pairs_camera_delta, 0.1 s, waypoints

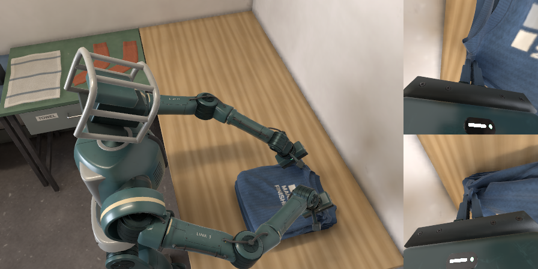R 447 284 1326, 54 41 74, -81 47 34, 7. L 401 125 1453, 59 47 66, -78 56 30, 4. Base. Camera 2114, -3 -65 -76

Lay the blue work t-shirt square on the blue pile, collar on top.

R: position x=+0 y=-12 z=-14 rotation rx=+0.4 ry=+0.2 rz=+0.2 grip=-1 | L: position x=-1 y=-11 z=-13 rotation rx=+0.4 ry=+0.1 rz=+0.5 grip=-4 | base forward=+0 left=+0 turn_left=+0.0
